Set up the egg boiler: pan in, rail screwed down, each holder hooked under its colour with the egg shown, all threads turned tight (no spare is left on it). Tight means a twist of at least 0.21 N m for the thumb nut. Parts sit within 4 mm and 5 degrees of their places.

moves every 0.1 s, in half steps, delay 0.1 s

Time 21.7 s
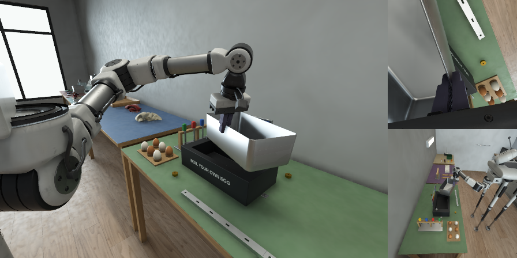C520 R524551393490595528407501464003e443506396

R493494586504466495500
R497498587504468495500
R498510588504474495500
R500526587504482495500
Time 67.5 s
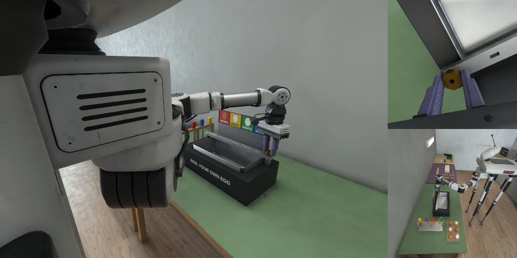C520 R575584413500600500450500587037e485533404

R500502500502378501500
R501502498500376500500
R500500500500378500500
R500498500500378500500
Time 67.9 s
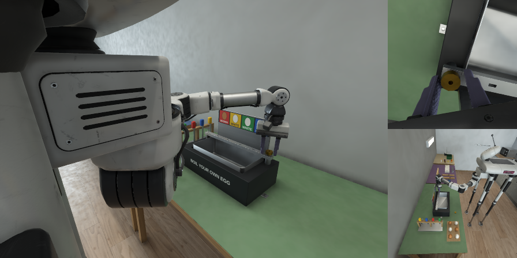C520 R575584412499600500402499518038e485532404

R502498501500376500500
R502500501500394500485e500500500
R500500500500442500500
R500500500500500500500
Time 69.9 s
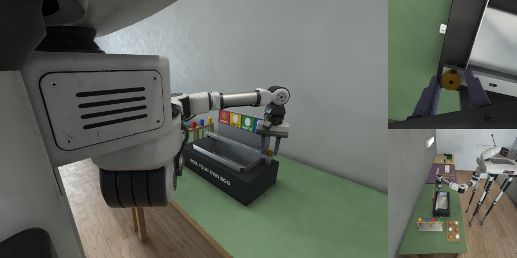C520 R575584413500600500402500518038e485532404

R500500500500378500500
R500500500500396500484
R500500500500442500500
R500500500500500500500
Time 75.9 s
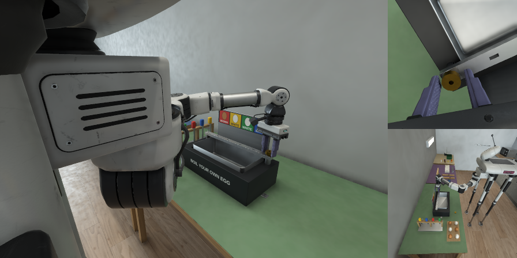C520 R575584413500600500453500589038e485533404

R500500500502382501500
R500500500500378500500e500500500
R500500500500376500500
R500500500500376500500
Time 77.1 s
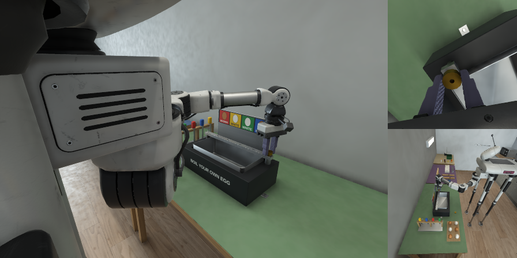C520 R575584413500600501402500482027e485531404

R498500499499624502500
R497500498499624502500
R496500499499624502500
R496500499499614502512
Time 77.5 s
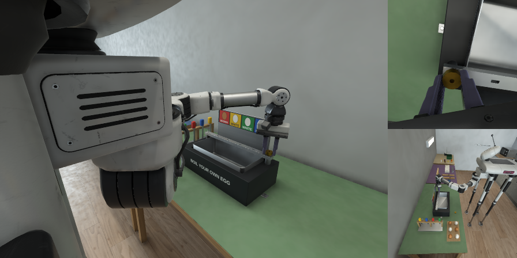C520 R576584413500600501424499565026e486533404

R496500499499572502500
R494500501499520502500
R494500501499456502500e497502500
R497500500500406500500
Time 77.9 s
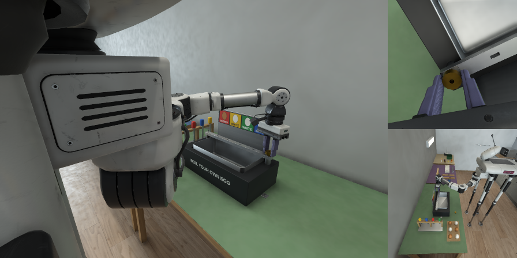C520 R575584413500600500454500589038e485533404

R500500500502382501500
R500500500500378500500
R501500498500376500500e503498500
R500500500500376500500
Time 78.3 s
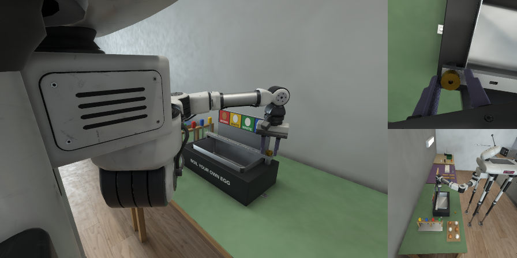C520 R575584413500600501403499525038e485532404

R500500500500376500500
R500498500500386500500
R500498500500426500500
hold
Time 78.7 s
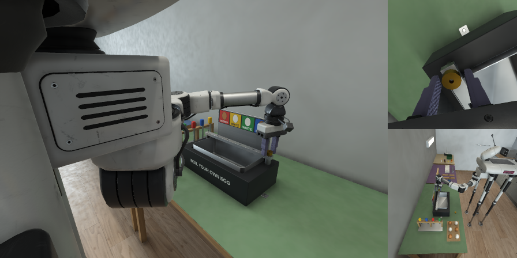C520 R575584413499600501412500452038e485531404

hold
R500502500500500500500
hold
hold
R500500500500502500485
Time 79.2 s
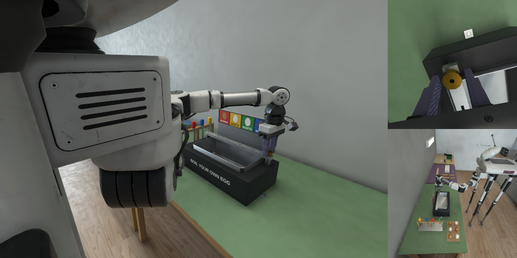C520 R575584413499600501420500441038e485531404

R500500500500510500500
R500500500500550500500
R500500500500594500500
R500500500500618500500
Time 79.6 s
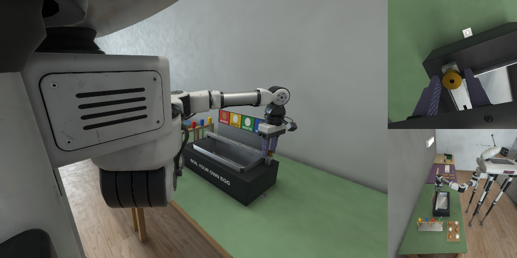C520 R575584413499600501408500462028e485531404

R498500499500622500494
R498500499500622500500
R497498500499622502500
R497498500499624502500
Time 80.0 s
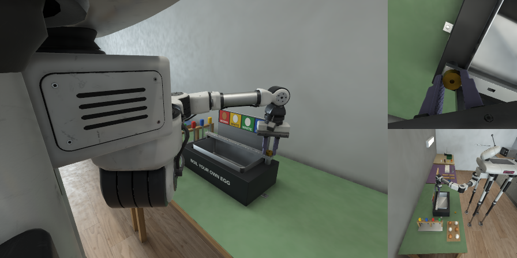C520 R576584413500600501411500546026e486532404

R497498500499616502512
R496498499500574500500
R494498501500520500500
R499500502500454500500e504506501
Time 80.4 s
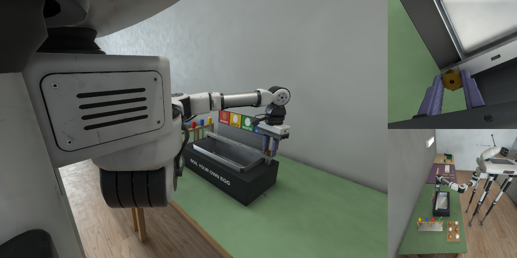C520 R575584412500600501458499591038e485533404

R502502501499404502500
R501502498500382500500
R500500500500378500500
R500500500500376500500
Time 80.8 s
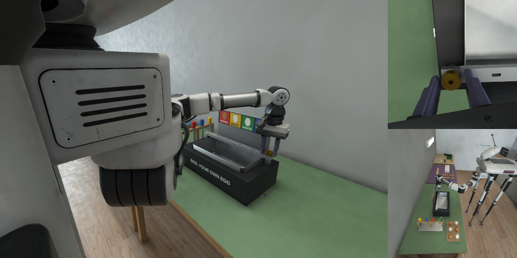C520 R575584412500600501411499546038e485533404

R500500500500376500500
R500500500500378500500
R500500500500386500484
R500500500500426500500
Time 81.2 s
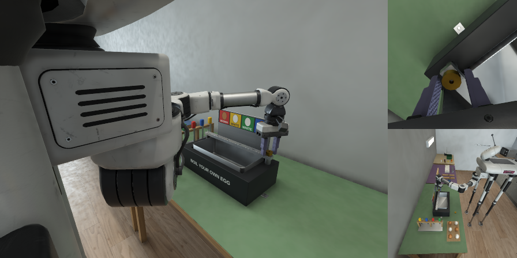C520 R575585413499600500408500460038e485531404

R500500500500480500500
R500500500500546500500
R500500500500594500500
R500500500500618500500
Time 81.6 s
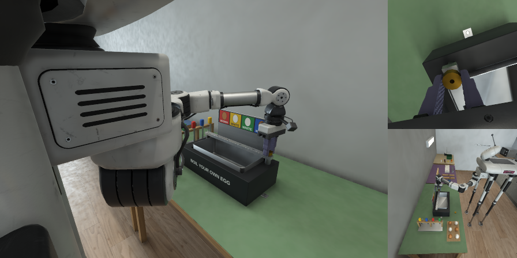C520 R575584413500600501408500461027e485531404

R498500499500622500493e502516501
R498500499500624500504
R497500500499624502500
R497500500499624502500
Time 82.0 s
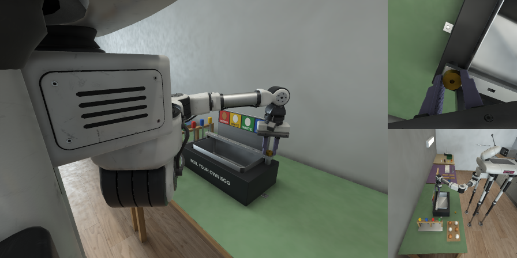C520 R576584413500600501412500547026e486533404

R497500500500614500512
R496500502500574500500
R497500500500520500500
R500500500499454502500
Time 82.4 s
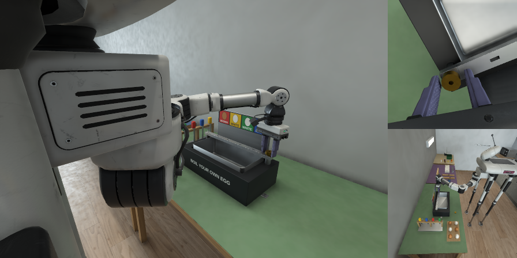C520 R575584413500600501458499591038e485534404

R501500498500406500500
R500500500502382501500
R500500500502378501500
R500500500500376500500
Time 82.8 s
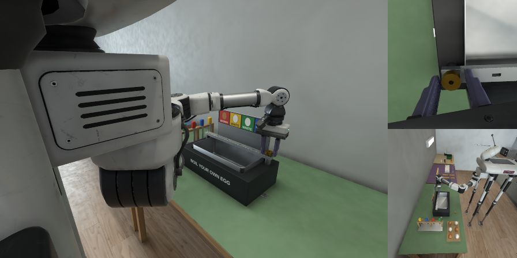C520 R575585413499600501411499546038e486532404

R500500500500376500500
R500500500500376500500e500502500
R501498498501386498485
R500500500501428498500
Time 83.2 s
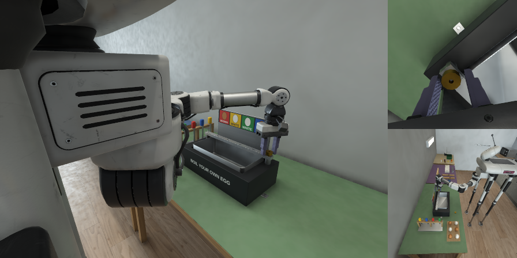C520 R575585413499600500408499460038e485532404

R500500500500480500500
R500500500500544500500
R500500500500594500500
R500500500499618502500
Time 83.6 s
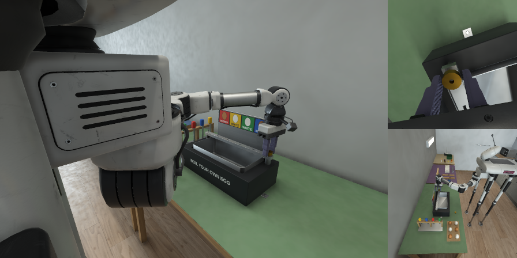C520 R575585413500600501408500461027e485532404

R498500499499624502492
R498500499500624500500
R497500500500622500500
R497500500499622502500
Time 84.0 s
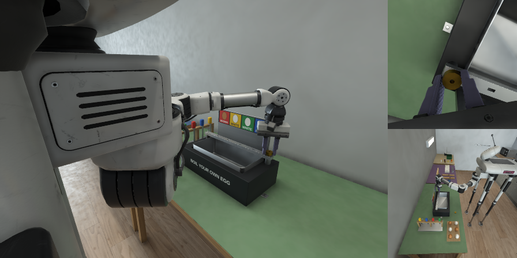C520 R576585413500600501412499547027e486533404

R496500499499616502511
R496500499499574502500
R494500501499520502500
R494500501500454500500
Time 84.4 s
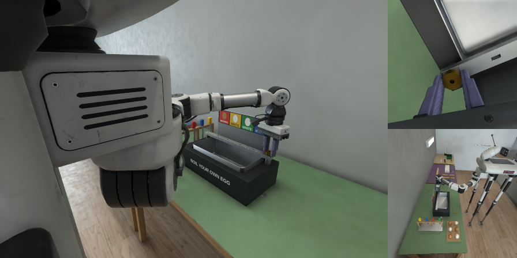C520 R576585412500600501458499591027e486533404

R496500502500404500500
R500500500500382500500e500500500
R500500500499378502500
R500500500500378500500
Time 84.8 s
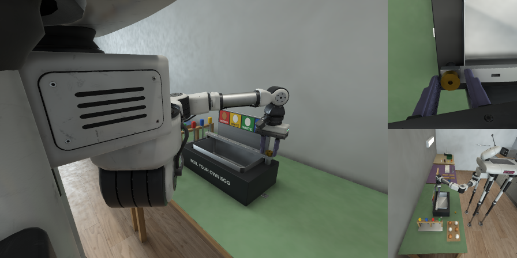C520 R575585413500600501411500546038e485533404

R500500500500376500500
R500500500500376500500
R500498500500384500500
R500498500500426500500
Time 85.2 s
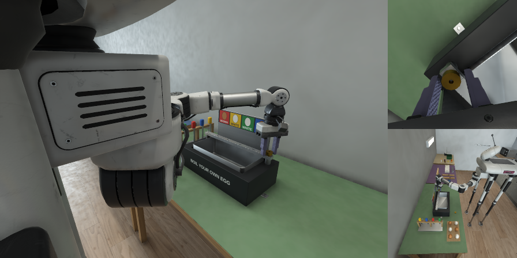C520 R575585413499600500408500460038e485531404

R500500500500472500500
hold
hold
R500500500500500500484
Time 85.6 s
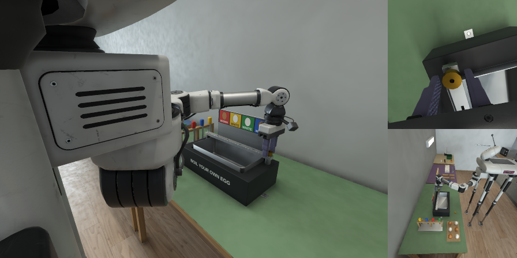C520 R575584413500600500419500441038e485531404

R500500500500508500500
R500500500500550500500
R500500500500596500500
R500500500500618500500
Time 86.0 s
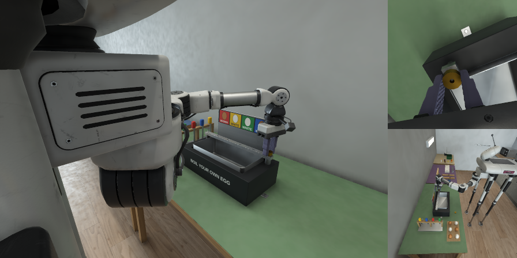C520 R575584413500600501404500471026e485531404

R498500499500622500500e502514501
R498500499500624500494
R498500499499624502500
R496500499499624502500
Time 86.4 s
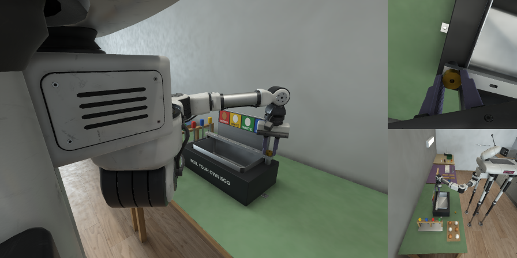C520 R576584413500600501417499556026e486533404

R496500499500614500512
R494500501500572500500
R494500501499520502500
R494500501499456502500
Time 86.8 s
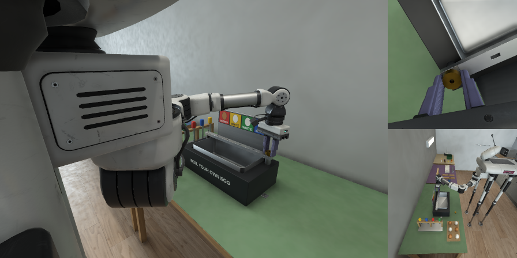C520 R575585413500600500457499590038e485534404

R500500500500406500500
R500502500502382501500
R500502500500376500500
R501500498500376500500e500502500
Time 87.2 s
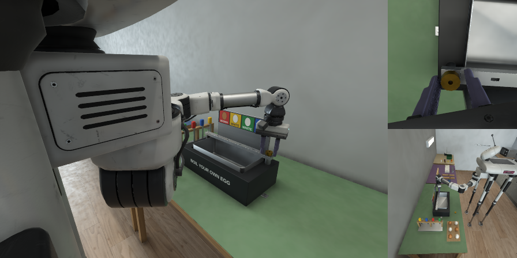C520 R575585413499600501407499536038e485532404

R500498500500378500500
R500500500500378500500
R500500500500384500485
R500500500500426500500
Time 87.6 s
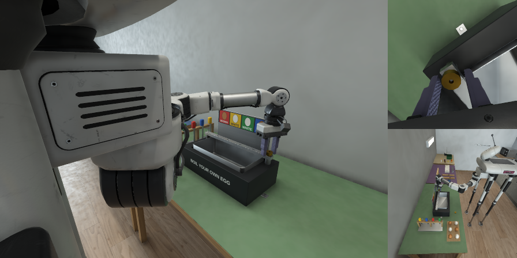C520 R575585413499600500413500452038e485532404

R502500501500480500500
R500500500500546500500
R500500500500594500492
R500500500500618500500
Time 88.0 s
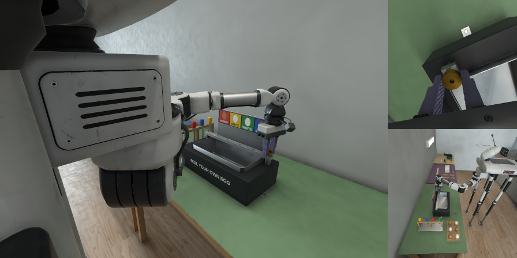C520 R575585413499600500404499471027e486532404

R498500499500624500500
R498500499500624500504
R497500500500624500500
R497500500499624502500
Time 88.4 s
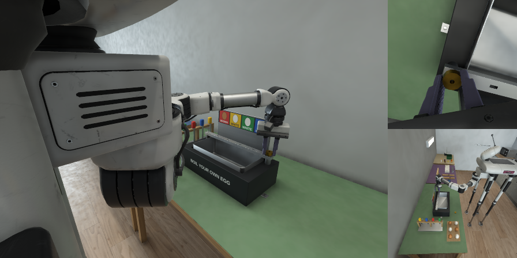C520 R576585413500600501417500555026e486533404

R500500500500494500512
hold
hold
R500500500
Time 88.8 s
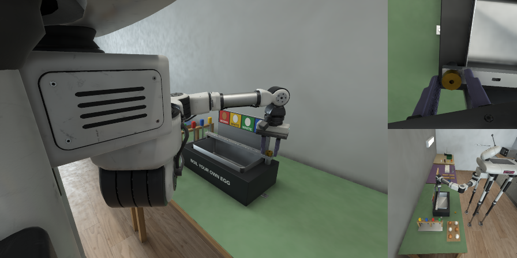C520 R575585413500600501415500553038e485533404

R500500500500502500500
R500500500500502500483
hold
R500500500
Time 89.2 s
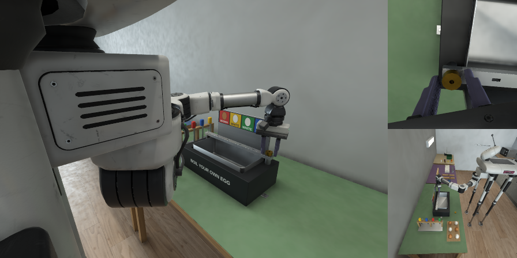C520 R575585413500600501415500553038e485533404

R500500500499516502500
R500500500499538502500
R500500500500538500500
hold
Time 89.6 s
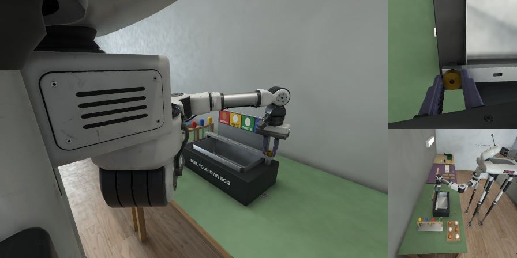C520 R576585413499600500427499568027e486533404

hold
R497500500500502500511
hold
hold
hold
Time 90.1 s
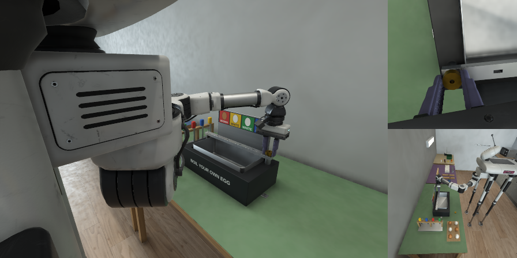C520 R575585413500600500428499570035e486533404

R500500500
hold
hold
R500500500500482500500
R500500500500456500500
